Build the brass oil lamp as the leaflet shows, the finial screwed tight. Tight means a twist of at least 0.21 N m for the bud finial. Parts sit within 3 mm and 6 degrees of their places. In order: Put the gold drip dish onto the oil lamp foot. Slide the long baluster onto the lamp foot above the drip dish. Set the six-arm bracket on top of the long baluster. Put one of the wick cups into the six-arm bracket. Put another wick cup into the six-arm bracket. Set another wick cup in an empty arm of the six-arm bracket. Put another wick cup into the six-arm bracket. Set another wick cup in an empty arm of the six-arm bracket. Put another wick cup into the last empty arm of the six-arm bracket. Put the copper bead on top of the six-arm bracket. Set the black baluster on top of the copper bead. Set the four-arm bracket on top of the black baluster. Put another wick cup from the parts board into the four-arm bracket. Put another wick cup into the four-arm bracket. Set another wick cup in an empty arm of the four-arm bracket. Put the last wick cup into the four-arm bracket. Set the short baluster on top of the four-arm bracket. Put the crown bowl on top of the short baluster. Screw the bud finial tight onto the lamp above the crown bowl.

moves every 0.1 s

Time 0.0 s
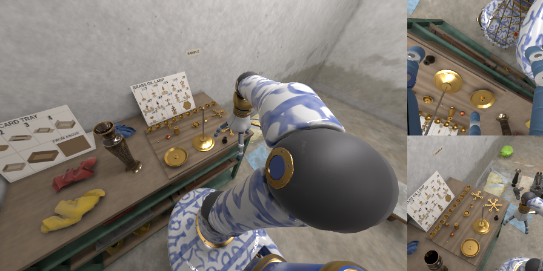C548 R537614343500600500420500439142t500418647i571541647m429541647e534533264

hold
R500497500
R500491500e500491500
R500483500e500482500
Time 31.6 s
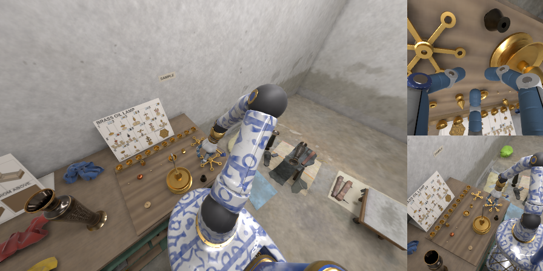C548 R503676359463591483417459463032t500476645i521512644m480512644e547554325

R543514524502522495500t500513495i484491493m516491493
R538514523501518495500t500497501i502502502m497502502
R529513519501513496500
R518509511501507498500
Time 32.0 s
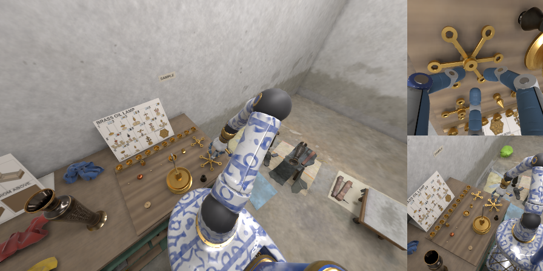C548 R520683370465594494407465487033t500474646i520512646m479512646e552557326

R508503505501503499500
hold
Ri501500500
hold
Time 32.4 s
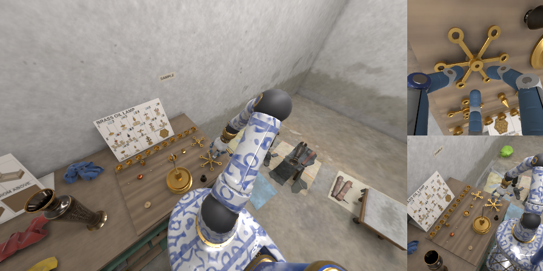C548 R521683371466594496407466488038t500473646i523514647m476514647e553558327

R498505499
R494514499
R491521499
R491523499
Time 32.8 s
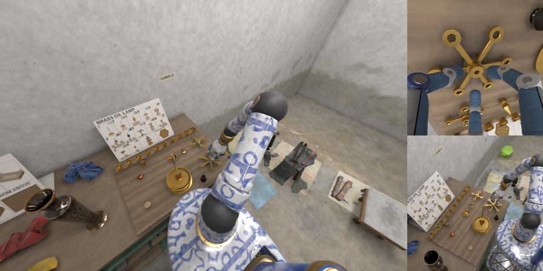C548 R519689370466594495407465488038t500473646i523514647m476514647e553561330

R492520499
R494516499
R496511499
hold
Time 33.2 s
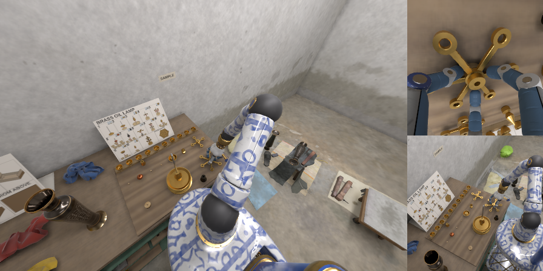C548 R516696370466594495407466488038t500473646i523514647m476514647e553566334

hold
hold
R499500500t500505500i495497500m505497500
Rt500511500i490494500m510494500
Rt500507500i495497500m505497500
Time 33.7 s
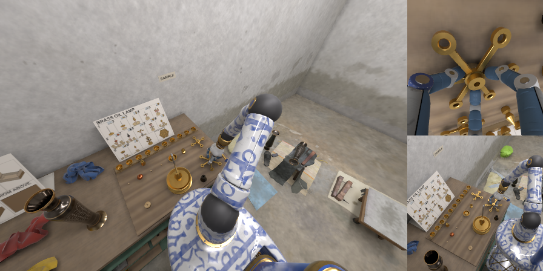C548 R516696370466594496407466488030t500476647i519511647m480512647e553566335

Rt500504498i494497497m506496497
Rt500503497
Rt500509497i491495496m508496497
Rt500510497m508496497
Rt500511497i491494497m509496497
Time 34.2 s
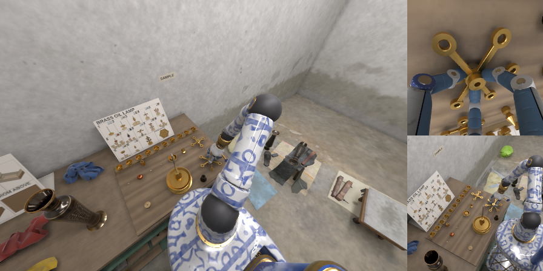C548 R516696370466594496407466488023t500478647i516510646m484509646e552566335

Rt500511496i490493496m510495496
Rt500511496i489493495m511495495
Rt500512495i488492493m512494494
R499498500t500513495i487491493m513494494
R499494500t500514494i486491492m514493492
R499492499i484491492m515493492
